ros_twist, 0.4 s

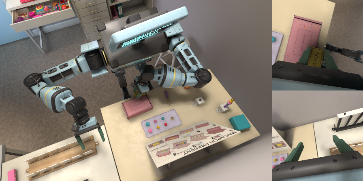R 531 -381 960, 74 2 -67, 1 -100 -2, 94. L 291 -70 838, 2 -41 -91, -100 -5 0, 42. Base. Camera 758 -186 1752, -47 12 -87, 35 94 -6

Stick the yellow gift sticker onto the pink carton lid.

right_twist: {linear: {x: 0.000, y: 0.000, z: 0.000}, angular: {x: 0.00, y: 0.00, z: 0.00}}
right_gripper: {position: 0.094}
left_twist: {linear: {x: -0.012, y: -0.015, z: -0.001}, angular: {x: 0.01, y: -0.03, z: -0.01}}
left_gripper: {position: 0.041}
cmd_vel: {linear: {x: 0.000, y: 0.000}, angular: {z: 0.000}}
